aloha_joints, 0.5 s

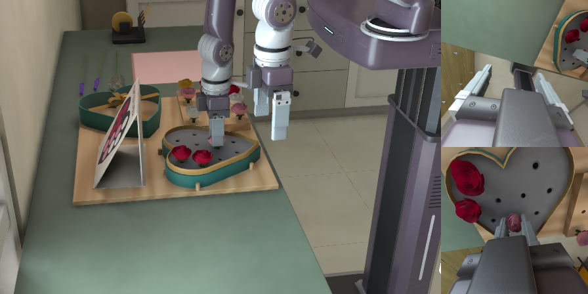R joints -30 64 15 94 -1 8 32, 381 -2 77, -1 -1 -100, -1 -100 1, 30. L joints 13 17 33 121 0 9 -8, 317 251 240, -1 0 -100, 10 -100 0, 94. Torso joints 876. Base. Camera 586 1282 769, -14 -86 -48, -99 16 1
[0.235, 0.294, 0.581, 2.114, -0.002, 0.164, -0.134, 1.00, -0.528, 1.115, 0.264, 1.639, -0.024, 0.136, 0.558, 0.32, 0.876, 0.000, 0.000, 0.000]

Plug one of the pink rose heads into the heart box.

[0.235, 0.291, 0.580, 2.116, -0.002, 0.165, -0.135, 1.00, -0.528, 1.110, 0.269, 1.647, 0.002, 0.119, 0.533, 0.46, 0.876, 0.000, 0.000, 0.000]
